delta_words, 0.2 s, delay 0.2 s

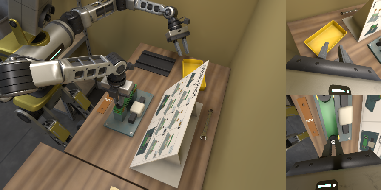R -80 698 531, 0 100 0, 94 0 -35, 12. L 224 707 857, 35 67 -66, -88 0 -48, 32. Base. Camera 823, 2 78 63, 100 -2 0

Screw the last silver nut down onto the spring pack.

R tipaway 0 open 14 L right 0 B500500500
